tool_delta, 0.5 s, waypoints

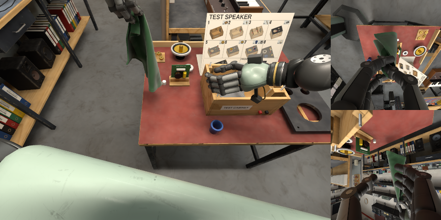R 162 339 346, -72 50 48, -55 0 -83, 39, tips 0 -29 145, 23 28 147, 0 28 147, -23 28 146. L -89 185 412, 25 97 7, 4 -8 100, 0, tips 0 3 143, 23 10 141, 0 -12 149, -23 5 142. Base. Camera 1404, 0 85 53, 100 0 0

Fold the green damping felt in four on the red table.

R493507507501497500493t500505499i500498500m500496499r500498500 L498502501498500493500t500484490i500500500m500518493r500500500 B500500500
